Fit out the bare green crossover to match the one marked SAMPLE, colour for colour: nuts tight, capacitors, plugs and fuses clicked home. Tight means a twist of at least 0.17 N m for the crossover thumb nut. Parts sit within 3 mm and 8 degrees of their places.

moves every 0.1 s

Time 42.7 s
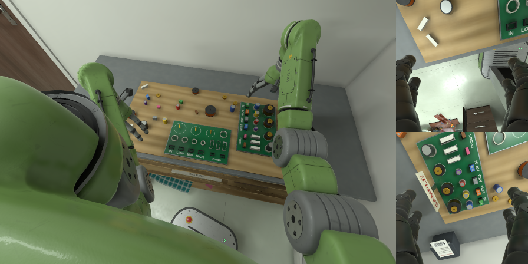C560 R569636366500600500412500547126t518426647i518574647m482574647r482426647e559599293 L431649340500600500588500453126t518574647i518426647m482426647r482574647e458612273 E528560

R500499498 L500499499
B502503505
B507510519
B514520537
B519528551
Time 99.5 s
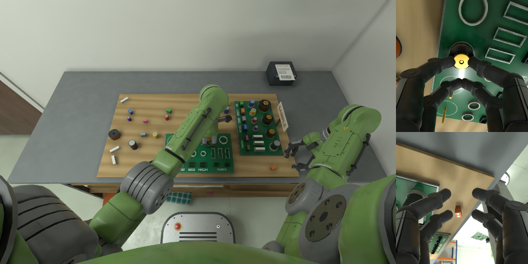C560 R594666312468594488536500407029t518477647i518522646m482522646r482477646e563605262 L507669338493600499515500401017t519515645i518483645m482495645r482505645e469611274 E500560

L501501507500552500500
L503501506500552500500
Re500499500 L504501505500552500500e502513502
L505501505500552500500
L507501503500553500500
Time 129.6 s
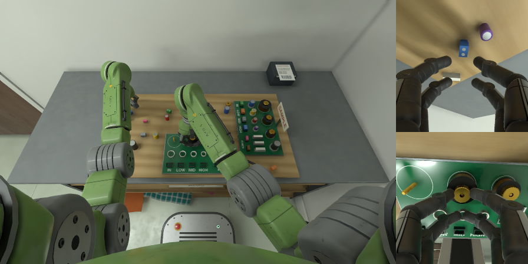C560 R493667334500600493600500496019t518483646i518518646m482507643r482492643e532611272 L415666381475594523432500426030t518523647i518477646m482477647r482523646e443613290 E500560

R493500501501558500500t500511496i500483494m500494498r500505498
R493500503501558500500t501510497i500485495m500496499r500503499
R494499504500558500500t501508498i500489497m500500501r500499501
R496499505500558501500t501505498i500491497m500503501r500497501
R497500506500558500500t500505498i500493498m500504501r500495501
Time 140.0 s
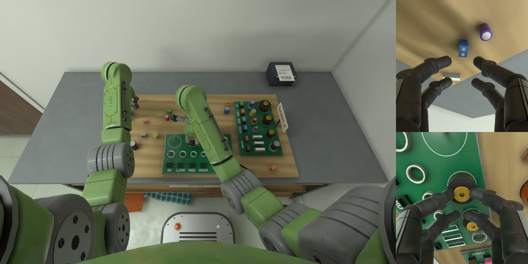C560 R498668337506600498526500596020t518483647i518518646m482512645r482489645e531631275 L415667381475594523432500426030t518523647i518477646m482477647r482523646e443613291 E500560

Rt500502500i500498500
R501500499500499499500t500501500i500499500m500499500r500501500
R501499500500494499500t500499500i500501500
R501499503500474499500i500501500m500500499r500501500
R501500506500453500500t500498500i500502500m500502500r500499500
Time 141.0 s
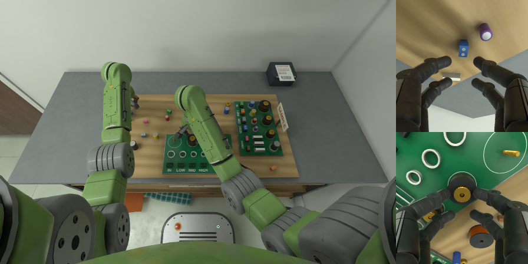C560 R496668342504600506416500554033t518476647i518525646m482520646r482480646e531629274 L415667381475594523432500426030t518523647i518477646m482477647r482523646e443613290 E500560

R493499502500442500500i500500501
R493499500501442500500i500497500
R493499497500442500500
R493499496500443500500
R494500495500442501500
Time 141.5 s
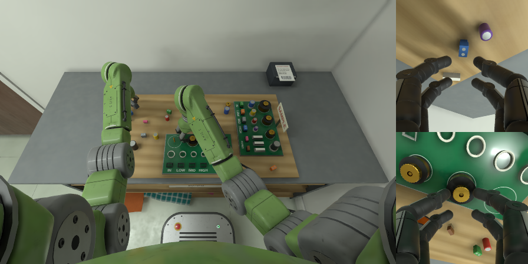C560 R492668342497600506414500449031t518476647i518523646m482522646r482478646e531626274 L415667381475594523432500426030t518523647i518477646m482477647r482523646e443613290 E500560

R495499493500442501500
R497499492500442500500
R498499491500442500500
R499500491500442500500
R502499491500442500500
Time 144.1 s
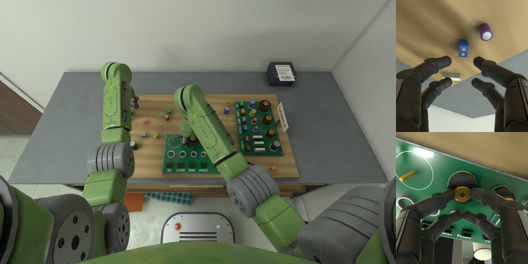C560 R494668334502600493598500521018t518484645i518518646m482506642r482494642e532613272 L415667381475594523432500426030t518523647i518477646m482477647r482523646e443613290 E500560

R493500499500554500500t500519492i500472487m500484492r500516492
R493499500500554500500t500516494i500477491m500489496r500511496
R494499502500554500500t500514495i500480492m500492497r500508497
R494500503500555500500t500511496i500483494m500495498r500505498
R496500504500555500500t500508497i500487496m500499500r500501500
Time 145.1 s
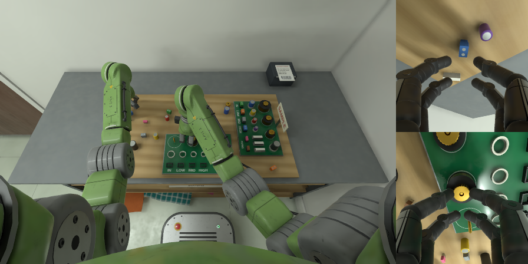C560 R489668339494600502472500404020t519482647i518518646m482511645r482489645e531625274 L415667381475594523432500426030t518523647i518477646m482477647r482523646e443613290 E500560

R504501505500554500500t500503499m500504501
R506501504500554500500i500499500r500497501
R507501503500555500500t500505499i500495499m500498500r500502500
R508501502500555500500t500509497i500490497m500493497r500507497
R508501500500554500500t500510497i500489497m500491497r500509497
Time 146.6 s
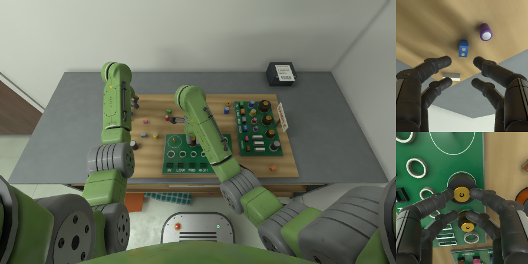C560 R498668337506600499521500598020t518482646i518518646m482513645r482487645e530631275 L415667381475594523432500426030t518523647i518477646m482477647r482523646e443613291 E500560

R500501497500511500500t501508497i500490497m500494498r500506498
R501501499t501509497i500487496m500493497r500507497
Ri500488496m500495498r500505498
Rt500506498i500492498m500499500r500501500
R501500499t500502500i500497500m500501501r500499501
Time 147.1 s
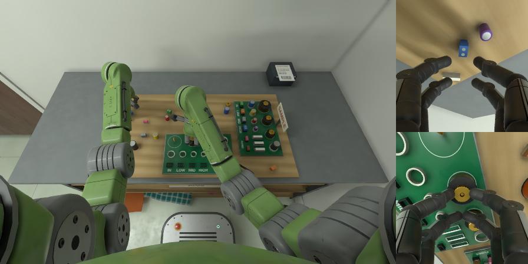C560 R498668337506600498531500595019t518483646i518518646m482507643r482493643e531631275 L415667381475594523432500426030t518523647i518477646m482477647r482523646e443613291 E500560

R501499500500495499500t500499500i500501500m500502501r500497501
R501499503500475499500t500499500i500502500m500503501r500497501
R501499505500455500500t500498499m500504500r500496500
R500499506500447500500t500498500i500503500m500504500r500496500
R499499507500446500500t500496500i500504500m500505500r500496500
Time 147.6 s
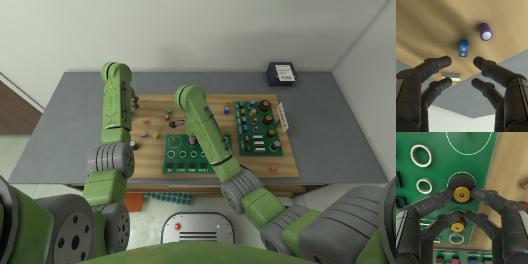C560 R498668339507600502476500597024t518480646i518521646m482511644r482489644e531630275 L415667381475594523432500426030t518523647i518477646m482477647r482523646e443613290 E500560

R498500506500446500500i500503500
R496500505500446500500t500499500i500501500r500497501
R495499504500445500500t500499500m500506501r500494501
R494499502500445500500m500506502r500494502
R493500500500446500500m500506502r500494501
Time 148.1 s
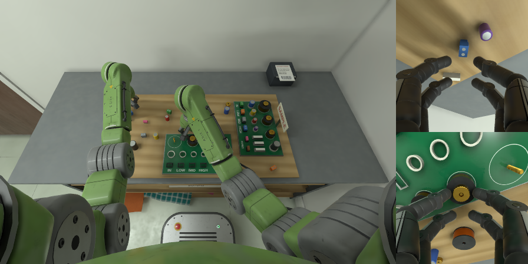C560 R495668342502600506404501528030t518477646i518523646m482518645r482482645e531628274 L415667381475594523432500426030t518523647i518477646m482477647r482523646e443613290 E500560

R493499499500446501500r500496501
R493498498500446501500m500502501r500497501
R494499496500446500500m500502501r500498501
R495500495501446500500
R495500494500445501500m500501500r500499500
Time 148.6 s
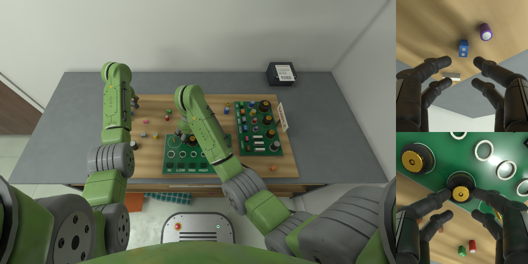C560 R491668341496600505426500432030t518477646i518523646m482522647r482478647e531625274 L415667381475594523432500426030t518523647i518477646m482477647r482523646e443613290 E500560

R496499493500445500500
R498499492500446500500
R500499491500446500500
R501499491500446501500
R503499492500446501500
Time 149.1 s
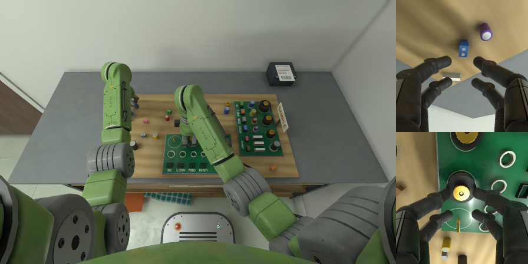C560 R489668337493600498521500402030t518477646i518523646m482523647r482477646e532621273 L415667381475594523432500426030t518523647i518477646m482477647r482523646e443613290 E500560

R504500493500446500500
R505500493500446500500
R506499494500445500500
R508499495501445500500
R508500497500446500500
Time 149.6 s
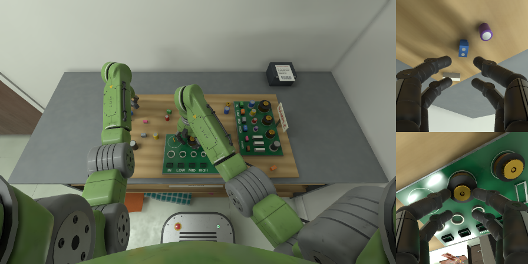C560 R492668334498600494595500468030t518477646i518523646m482523646r482477646e532616272 L415667381475594523432500426030t518523647i518477646m482477647r482523646e443613290 E500560

R508500498500446500500
R509499500500446501500
R508499502500445500500
R507500503500449500500
R504500501500469500500
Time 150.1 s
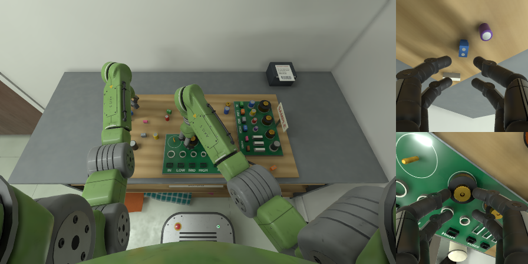C560 R496668335504600495577500564030t518477646i518523646m482523646r482477646e533610271 L415667381475594523432500426030t518523647i518477646m482477647r482523646e443613290 E500560

R502499500500489500500
hold
hold
R501500499500501500500t500502500i500498500m500497500r500502500
R501500499500502500500t500504500i500496500m500495500r500505500
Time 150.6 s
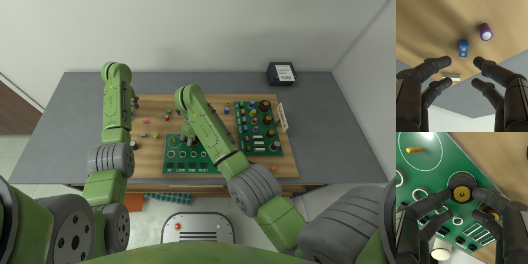C560 R497668335505600495571500570028t518478646i518522646m482522646r482478646e533610271 L415667381475594523432500426030t518523647i518477646m482477647r482523646e443613290 E500560

R501500498500502500500t500504500
R501500498500502500500t500504500i500496500m500495500r500505500
R500500499500502500500t500504500i500496500m500495500r500505500
R500500499500502500500t500502500i500499500m500495500r500505500
R501500499500502500500t500499500i500501500m500495500r500505500
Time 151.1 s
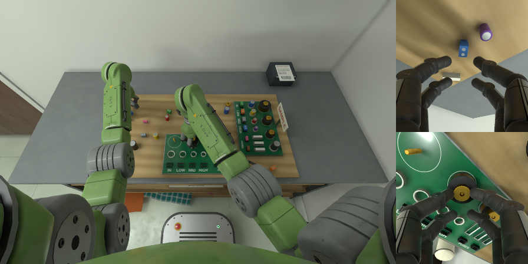C560 R497668335505600495574500568021t518482647i518519647m482514647r482486646e533610272 L415667381475594523432500426030t518523647i518477646m482477647r482523646e443613290 E500560

R501500499500502500500m500495500r500505500
R501500499500502500500m500495500r500505500
R500500499500502500500m500495500r500505500
R500500499500502500500m500495500r500505500
Rm500495500r500505500
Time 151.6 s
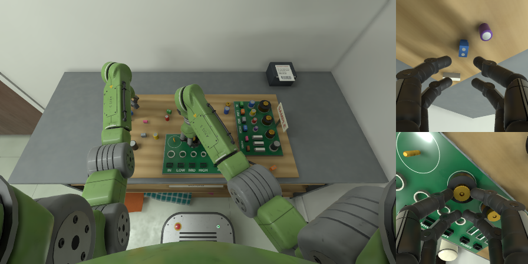C560 R497668335505600495576500565023t518481646i518520646m482507647r482492647e533610272 L415667381475594523432500426030t518523647i518477646m482477647r482523646e443613291 E500560

R500500499500502500500t500502500i500497500m500497499r500503499
Rt500507498i500491498m500492496r500508496
Rt500511497i500485495m500486493r500514493e501488499
Rt500512496i500483494m500484492r500516492e501488499
Rt500510497i500486495m500487494r500513494
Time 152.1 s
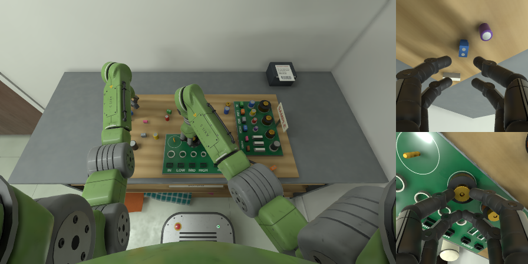C560 R496668335505600495577500564018t518484646i518518646m482505646r482494646e533608271 L415667381475594523432500426030t518523647i518477646m482477647r482523646e443613290 E500560

Rt500505498i500491497m500492496r500508496
R501500499t500506498m500491496
R501501499500501500500t500511496i500484494m500485492r500515492
R501502498500503500500t500515494i500478491m500479489r500521489
R500502498500505500500t500517493i500476489m500477487r500523487
R500502498500509500500t500520491i500471487m500473484r500527484
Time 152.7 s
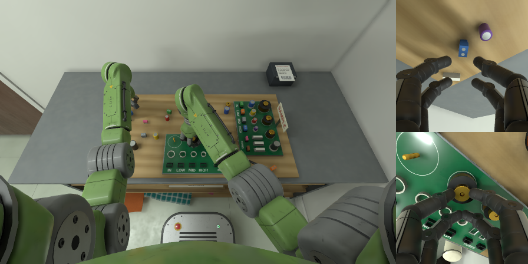C560 R496668335504600495580500560018t518484646i518517646m482505646r482495646e533608271 L415667381475594523432500426030t518523647i518477646m482477647r482523646e443613291 E500560

R498502497500525500500t500522489i500467483m500469480r500530480
R495502497500543500500t501525487i500464480m500466476r500534477
R494502497500551500500t501528484i500460476m500463472r500537472
R494502498499552500500t501530482i500457472m500460468r500540468
R494502500499552500500e499507503
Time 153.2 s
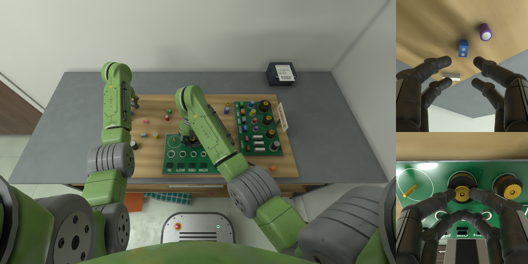C560 R493668334499600494600500492016t519485646i518517646m482504645r482495645e533613272 L415667381475594523432500426030t518523647i518477646m482477647r482523646e443613291 E500560

R494502501499552500500
R495502502500552500500t500530483
R496502503500552500500
R497502504499552500500
R498502505499553500500
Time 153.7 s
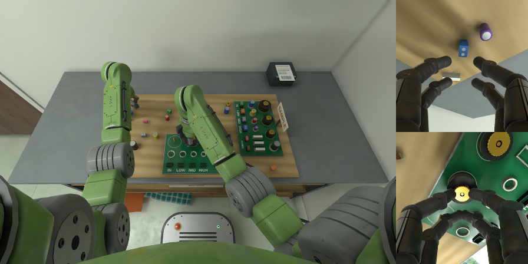C560 R490668336494600497549500413016t518485646i518517645m482504645r482495645e532617272 L415667381475594523432500426030t518523647i518477646m482477647r482523646e443613290 E500560

R499502505500553500500
R500502505500552501500
R502502505500552501500
R503502505500552500500
R504502505500552500500
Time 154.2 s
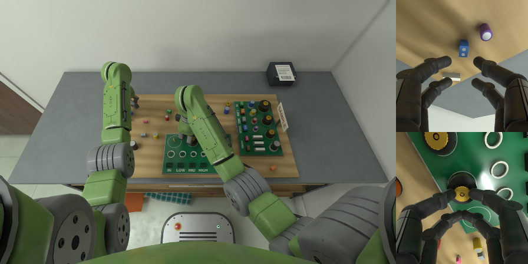C560 R490668340495600503455501411016t518485646i518517645m482504645r482495645e531622273 L415667381475594523432500426030t518523647i518477646m482477647r482523646e443613290 E500560

R505502504500551501500
R505502502500544501500
R505502501500537501500
R504502500500530500500
R503502499500524500500
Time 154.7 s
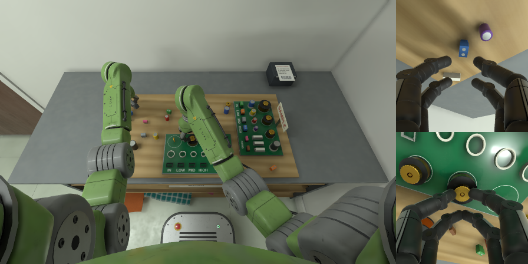C560 R492668343498600506406500466016t518485646i518517645m482504645r482495645e531625274 L415667381475594523432500426030t518523647i518477646m482477647r482523646e443613291 E500560

R502502499500515500500
hold
hold
R502502499500513501500
R504502499500525501500
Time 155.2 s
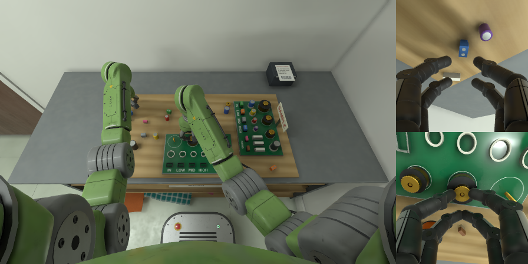C560 R493668343499600506401500485016t518485646i518517645m482504645r482495645e531626274 L415667381475594523432500426030t518523647i518477646m482477647r482523646e443613291 E500560

R504502499500527500500
R503502498500523500500
R502502499501514500500
hold
hold
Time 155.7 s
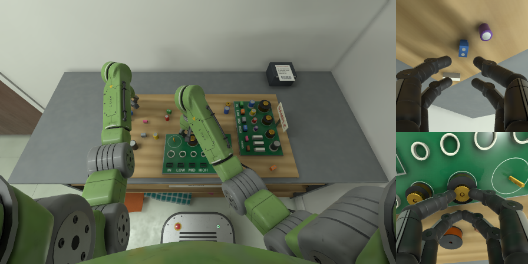C560 R494668343501600507401500516016t517485646i518517645m482504645r482495645e531626274 L415667381475594523432500426030t518523647i518477646m482477647r482523646e443613291 E500560

R500500499t502523488i499466482m500468478r500532478
R500499499t501508497i500487496m500488494r500512494
Rt500499500i500500501m500501500r500499500
Rt500499500i500501500
Rt500499500i500502500m500501500r500499500
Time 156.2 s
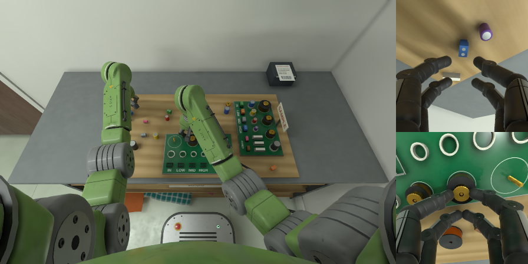C560 R494668343501600507401500516021t517482646i518518646m482507646r482493646e531626274 L415667381475594523432500426030t518523647i518477646m482477647r482523646e443613290 E500560

Rt500499499i500502499m500501499r500499499
Rt500495500i500506500m500506500r500494500
R501498499t501488500i500513500m500517500r500482500
R501497499t502486501i500515501m500518501r500483501
Rt501493501i500507501r500487501
Rt501501500i500500501
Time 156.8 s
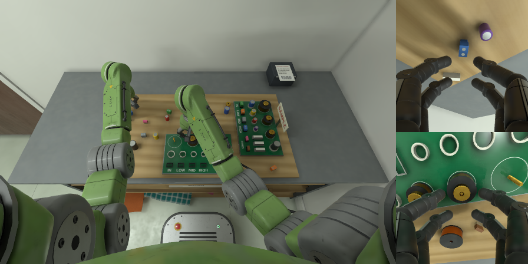C560 R495668342501600507401500517048t518468647i518532646m482524646r482476646e531626274 L415667381475594523432500426030t518523647i518477646m482477647r482523646e443613290 E500560

Rt500505500i500495500
Ri500495500
Rr500499500 Lt500497499i500501500m500502499r500499500
L501505498500503500500t500494499i500504500m500506499r500495500
L501511497500506500500t500494500m500505500
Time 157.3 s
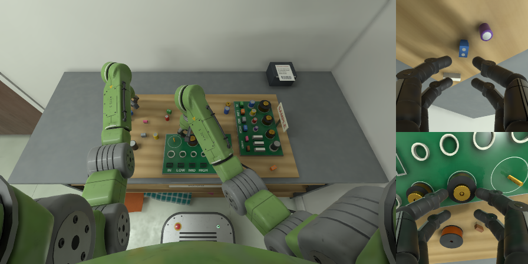C560 R495668342501600507401500517037t518473647i518527647m482526647r482474647e531626274 L415668381475594523431500428027t518521646i518478646m482479646r482522646e443614290 E500560

L501512497500505500500t500496500i500504500m500504500r500495500
L501508499500503500500t500496500i500504500m500504500r500495500
L501504499t500495500i500504500m500505500r500495500
Lt500495500i500504500r500495500
Lt500495500i500504500m500504500r500495500
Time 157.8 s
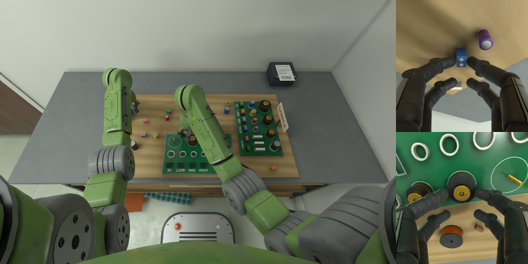C560 R495668342501600507401500517037t518473647i518526647m482526647r482474647e531626274 L416672381477594524427500431013t518513647i518484646m482486646r482515646e443615289 E500560

Lt500495500i500505500m500505500r500495500
Lt500501500i500499500r500495500
Lt500501499m500505500r500495500
Lt500501499i500500499m500505500r500495500
Lm500505500r500495500
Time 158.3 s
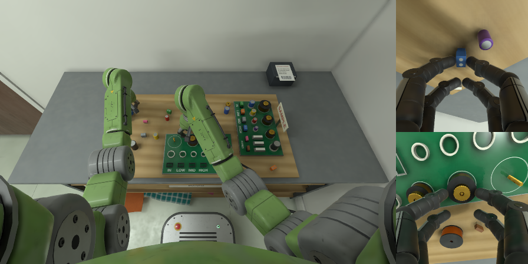C560 R495668343501600507401500517037t518473647i518526647m482526647r482474647e531626274 L416672381477594524427500431014t518513646i518484647m482492647r482508647e443615289 E500560

Lt500496499i500507498m500505498r500495498
Lt500483492i500524489m500522487r500478487
R500498499 Lt500472484i500539476m500536473r500464473
R501489499 L501497499t500469480i500543470m500540467r500460467
R502476499e499486503 L501494499t500470481i500542471m500539469r500461468e500500501
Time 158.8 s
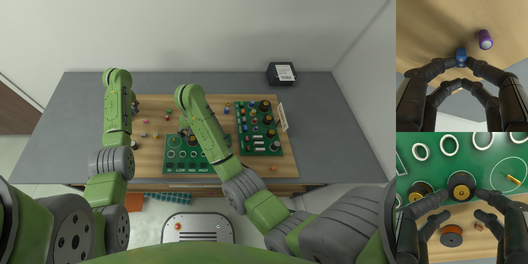C560 R495666343501600507401500517037t518473647i518526647m482526647r482474647e531626274 L416672381477594524427500431008t518510645i518487646m482495645r482504645e443615289 E500560

R515467498501499500500e499490502 L505486496500503500500r500461469e502498497
R533463497504497500500 L512479491500508500500
R547469497506496499500 L527478481500519500500
R557478496507496498500 L543478470500530500500
R561486495507495499500 L551483464500536500500
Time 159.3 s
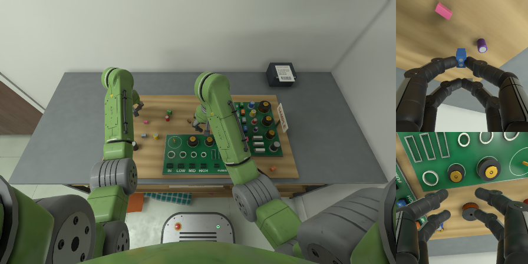C560 R513650342501599516401499512037t518473647i518526647m482526647r482474647e539623268 L427663373484594530411500454007t519510645i518487645m482495645r482504645e446618278 E500560

R561490496507495499500 L553488463500537500500
R559494497507496498500 L553493463499538500500
R557498498507496498500 L552496463499538500500
R551501498507496498500 L551497463499538499500
R545502497506496499500 L552497461499538499500
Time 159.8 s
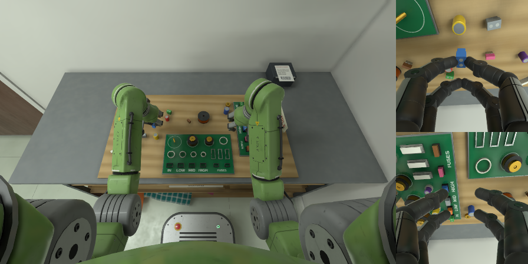C560 R543647341500596529400499503037t518473647i518526647m482526647r482474647e548628258 L456659354507594534403499522007t519510645i518487645m482495645r482504645e450622258 E500560

R534504497505497499500 L552498461499538499500
R524506497 L551499461499538499500
R513504498502500499500 L551500461499537500500
R504502499501500499500 L552502461499538500500
L552503462499538499500
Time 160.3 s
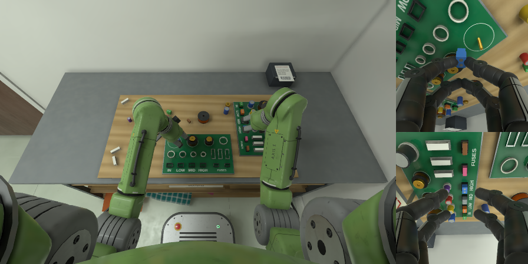C560 R555650341500594534400500500037t518473647i518526647m482526647r482474647e549631254 L484658332526594522440498580007t519510645i518487645m482495645r482504645e450622247 E500560

L552504461499538499500
L547506461499536499500
R500499499 L540509462499532499500
L528513471499523499500
L515518483499513499500
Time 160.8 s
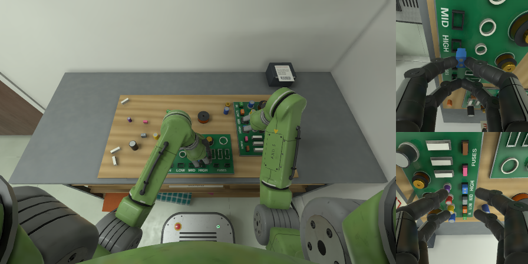C560 R555650341500594534400500500037t518473647i518526647m482526647r482474647e549631254 L507663313533594503495499600007t519510645i518487645m482495645r482504645e450623246 E500560

L506515493499506499500
L502507498
L500502499
hold
hold
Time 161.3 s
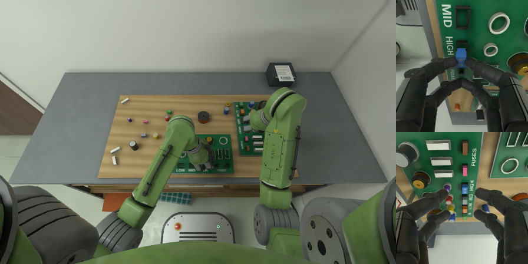C560 R555650341500594534400500500037t518473647i518526647m482526647r482474647e549631254 L509667311534594500500500600007t519510645i518487645m482495645r482504645e450624246 E500560

hold
hold
hold
R499499500 L499500499
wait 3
L500502500
L500505500
